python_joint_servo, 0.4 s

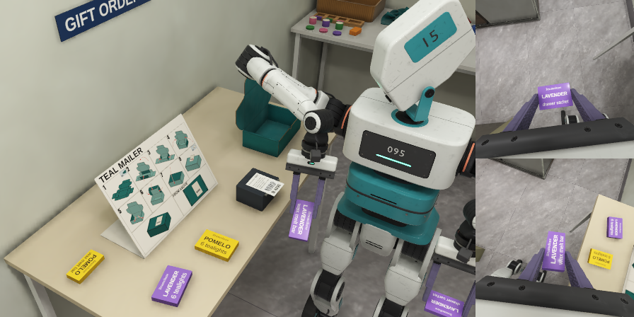R joints 146 45 -121 128 -68 69 58, 387 -160 242, 30 7 -95, 26 -97 0, 51. L joints 130 59 -123 129 -86 75 -110, 406 249 153, 24 2 -97, 7 -100 0, 82. Torso joints 382. Base. Camera 1255 165 1135, -67 -42 -62, -53 85 0
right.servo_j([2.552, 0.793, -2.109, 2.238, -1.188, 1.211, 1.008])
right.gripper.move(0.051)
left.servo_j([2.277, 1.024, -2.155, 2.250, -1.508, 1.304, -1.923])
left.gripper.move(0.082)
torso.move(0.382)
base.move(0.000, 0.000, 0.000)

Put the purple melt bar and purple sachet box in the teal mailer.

right.servo_j([2.556, 0.801, -2.109, 2.243, -1.187, 1.214, 1.007])
right.gripper.move(0.041)
left.servo_j([2.276, 1.019, -2.152, 2.247, -1.504, 1.305, -1.921])
left.gripper.move(0.072)
base.move(-0.051, 0.002, -0.090)
